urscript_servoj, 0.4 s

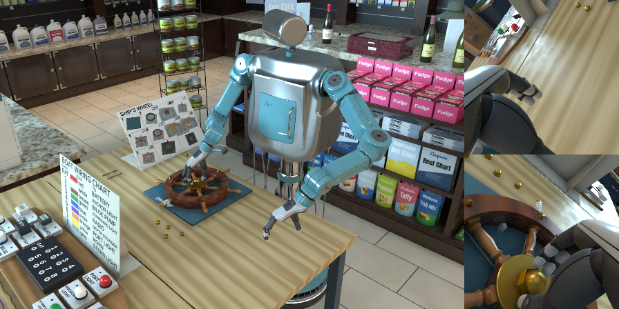R joints 23 22 -43 109 -2 -91 61, 453 -160 68, 0 -1 -100, 95 -30 0, 38, tips 15 20 124, 22 73 126, 4 73 126. L joints 48 57 -50 76 82 -51 -25, 539 381 120, 0 0 -100, -86 52 0, 96, tips 15 11 123, 21 -104 125, 4 -104 125. Torso joints 425. Base. Camera 1408 1042 991, -62 -63 -47, -71 71 -3
servoj([0.4095, 0.3886, -0.7514, 1.9024, -0.0431, -1.5858, 1.0587]) # right
rq_move(153) # right
set_thumb([0.015, 0.020, 0.124]) # right
set_index([0.022, 0.073, 0.126]) # right
set_middle([0.004, 0.073, 0.126]) # right
servoj([0.8379, 0.9910, -0.8678, 1.3349, 1.4389, -0.8822, -0.4320]) # left
rq_move(0) # left
set_thumb([0.015, 0.011, 0.123]) # left
set_index([0.021, -0.104, 0.125]) # left
set_middle([0.004, -0.104, 0.125]) # left
set_torso([0.425])
set_base([0.000, 0.000, 0.0000])

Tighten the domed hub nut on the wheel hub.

servoj([0.5127, 0.6912, -0.8202, 1.8822, 0.5967, -1.0567, 0.3324]) # right
rq_move(144) # right
set_thumb([0.015, 0.019, 0.124]) # right
set_index([0.022, 0.076, 0.126]) # right
set_middle([0.004, 0.075, 0.126]) # right
servoj([0.8377, 0.9899, -0.8683, 1.3334, 1.4382, -0.8817, -0.4326]) # left
set_middle([0.004, -0.105, 0.125]) # left
